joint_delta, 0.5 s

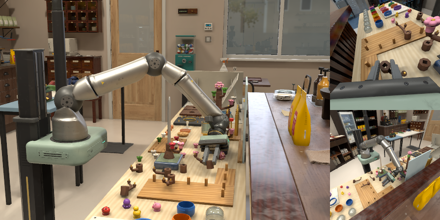R joints -18 62 -8 75 -50 76 -32, 628 -52 58, -9 -86 -50, -96 20 -17, 27. Torso joints 491. Camera 740 -1423 526, -20 96 -19, 98 20 0

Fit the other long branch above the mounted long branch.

R482355515579525551436474
